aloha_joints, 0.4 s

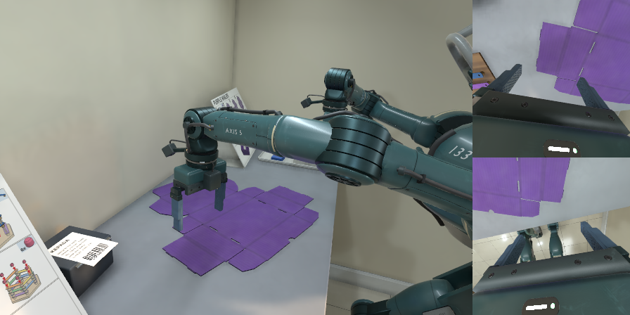R joints 99 46 -72 115 -73 109 -107, 377 -178 188, 0 0 -100, 0 -100 0, 110. L joints 111 19 -122 51 121 -83 2, 617 204 118, 2 0 -100, -38 -92 -1, 110. Torso joints 255. Base. Camera 357 757 480, 29 -89 -35, -94 -33 5
[1.933, 0.328, -2.138, 0.883, 2.110, -1.454, 0.038, 1.00, 1.728, 0.809, -1.256, 2.007, -1.278, 1.907, -1.876, 1.00, 0.255, 0.000, 0.000, 0.000]

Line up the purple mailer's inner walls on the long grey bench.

[1.932, 0.318, -2.136, 0.862, 2.119, -1.489, 0.039, 1.00, 1.728, 0.809, -1.256, 2.007, -1.278, 1.906, -1.876, 1.00, 0.255, 0.000, 0.000, 0.000]
